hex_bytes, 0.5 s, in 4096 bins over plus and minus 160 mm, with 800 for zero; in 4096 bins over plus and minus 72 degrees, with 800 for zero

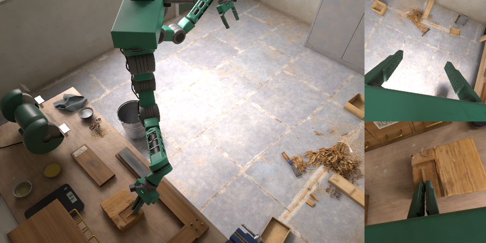R -227 1228 511, -52 71 -48, -68 0 73, 6. L 312 1065 1714, 46 82 -33, -63 5 -77, 104. Base. Camera 2147, -1 77 64, 100 1 0

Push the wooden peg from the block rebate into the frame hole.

8D67647378117E1984ED8800800800800800800000800800800
